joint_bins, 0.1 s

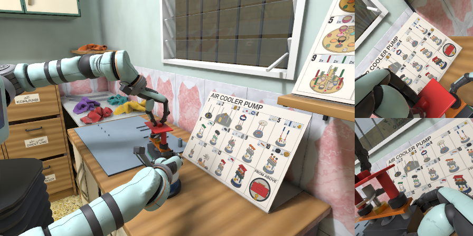R joints 44 41 -30 81 127 -46 29, 582 -94 130, -19 95 -26, 98 20 0, 39, tips 13 16 104, 19 67 106, 4 68 106. L joints 105 22 -72 75 93 -108 119, 577 -57 233, 5 -1 -100, -98 -18 -5, 8, tips 11 -28 104, 14 -48 105, 2 -48 105. Torso joints 249. Base. Camera 493 -707 464, 20 93 -32, 98 -21 -1

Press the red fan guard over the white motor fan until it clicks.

128 128 128 128 128 128 128 78 128 128 128 128 128 128 128 128 128 127 128 128 128 127 128 128 0 128 128 128 128 128 128 128 128 128 128 128 128 128
